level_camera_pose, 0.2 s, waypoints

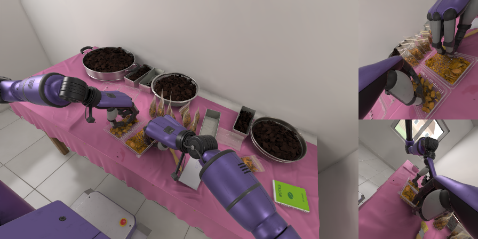R -58 743 501, -21 92 32, -76 -36 54, 6, tips 26 65 217, 41 96 220, 10 98 219, -18 73 103, -38 72 94. L -224 765 633, 5 100 4, -77 7 -63, 1, tips 29 -62 195, 32 -102 198, 10 -76 130, -17 -70 115, -38 -68 104. Camera 779, 7 74 67, 99 -10 0
R486686375479592532424464554006t500500500i500500500m500500500r500500500l500500500 L444691408505600504423507437001t500500500i500500500m500500500r500500500l500500500

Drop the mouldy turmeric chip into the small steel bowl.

R486686375479592532424464554000t501504499i499496499m500499499l501500500 Lm501500500r500499500l500501500
